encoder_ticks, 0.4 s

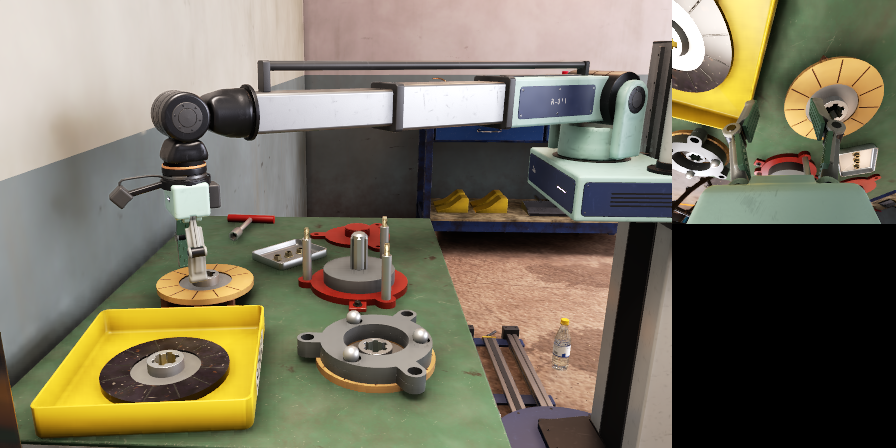R joints -33 91 227 227 0 -91 3, 813 502 88, 0 0 -100, 50 -87 0, 62. Torso joints 665. Base. Camera 545 1320 401, 6 -96 -28, -100 -6 0
1670,3079,227,227,2050,1018,2087,62,665,0,0,2048

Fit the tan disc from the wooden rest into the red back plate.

1722,3070,208,208,2049,1026,2035,62,665,0,0,2048
